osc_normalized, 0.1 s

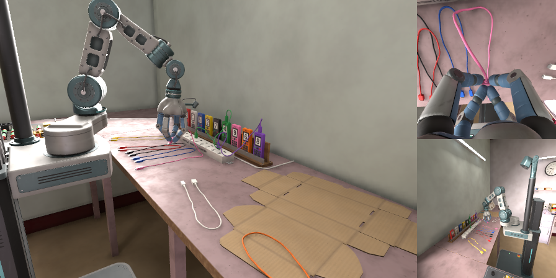R 409 9 101, -11 1 -99, -76 -64 8, 12, tips 0 -21 155, 19 0 155, 0 10 152, -7 0 151. Base. Camera -41 -921 416, 54 79 -30, 83 -56 1

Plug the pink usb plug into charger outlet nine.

[0.075, -0.047, -0.006, -0.010, -0.113, 0.011, 1.00, 0.000, 0.008, -0.007, -0.014, 0.000, -0.013, 0.000, -0.015, -0.012, 0.008, 0.000, -0.013, 0.000, 0.000, 0.000]
